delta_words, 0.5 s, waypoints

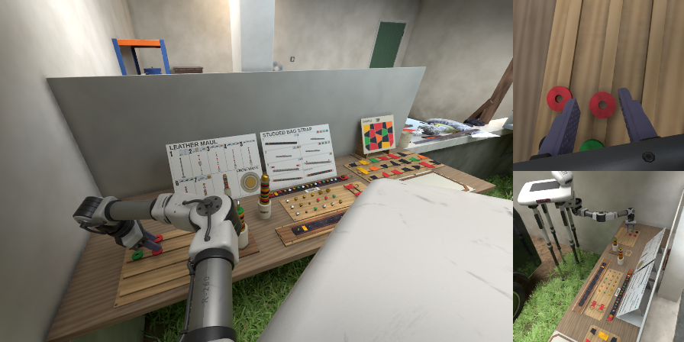R -346 556 473, 36 88 30, 65 -1 -76, 44. Base. Head -51 30. Camera 1393, 0 50 87, 100 0 0

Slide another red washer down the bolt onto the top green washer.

R left 1 down 27 near 2 tipaway 0 B500500500
